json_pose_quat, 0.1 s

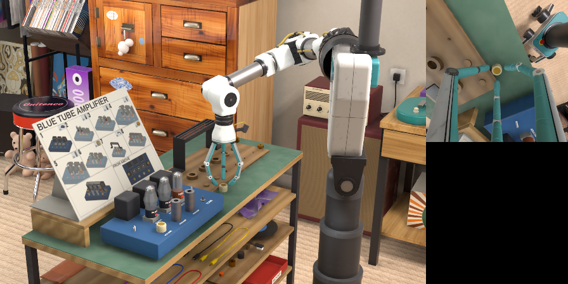R 372 -319 37, 0 0 -100, -11 99 0, 42, tips 0 -27 200, 23 13 200, -24 14 200. Base. Camera 149 1747 992, 12 -92 -37, -99 -13 1
{"arm": {"position": [0.372, -0.319, 0.037], "rotation": [0.001, 0.055, -0.998, 0.000], "gripper": 0.042, "thumb": [0.000, -0.027, 0.200], "index": [0.023, 0.013, 0.200], "middle": [-0.024, 0.014, 0.200]}, "base": [0.000, 0.000, 0.000]}

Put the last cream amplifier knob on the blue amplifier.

{"arm": {"position": [0.371, -0.319, 0.018], "thumb": [0.000, -0.027, 0.199], "index": [0.024, 0.013, 0.199]}}
